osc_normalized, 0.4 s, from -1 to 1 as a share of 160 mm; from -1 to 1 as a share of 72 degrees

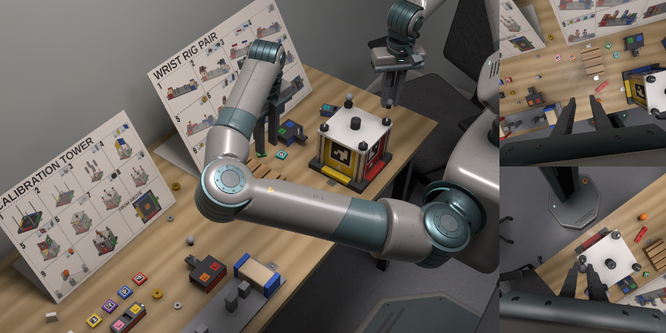R 397 -185 225, 1 0 -100, 70 71 1, 20. L 539 180 258, 0 0 -100, -11 -99 0, 34. Base. Camera -118 1027 1275, 45 -54 -71, -78 -62 -3

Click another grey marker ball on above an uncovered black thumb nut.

[0.000, 0.003, -0.078, -0.002, -0.002, -0.003, 1.00, 0.002, -0.002, -0.001, 0.000, 0.000, 0.000, 0.47, 0.000, 0.000, 0.000]
